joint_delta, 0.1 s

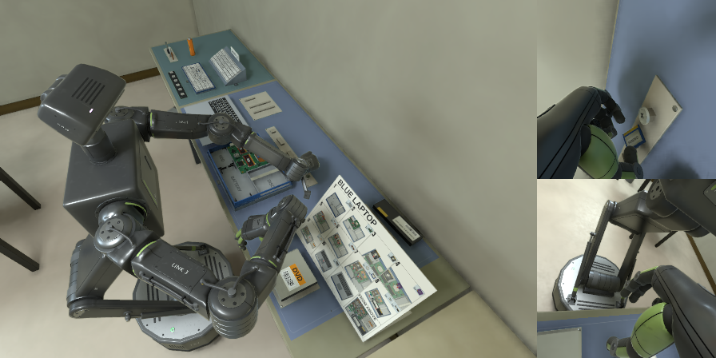R joints 98 52 -107 102 128 -90 -110, 352 -223 896, 0 0 -100, -91 41 0, 56, tips 15 11 124, 24 82 126, 6 83 125, -10 40 66, -22 39 60. L joints 82 -9 -115 37 -130 80 -127, 649 94 820, -8 65 -76, -99 -12 -1, 20, tips 17 -23 106, 17 -72 108, 6 -44 74, -10 -40 66, -21 -39 60. Torso joints 367. Base. Camera 275 -644 1737, 18 61 -77, 95 -31 -2

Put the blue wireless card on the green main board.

R499500500500499500499501t500500500i500501500m500500500r500500499l500500500 L480524541525446509506499t500499500m500500500r500499500l500500500 B500500500
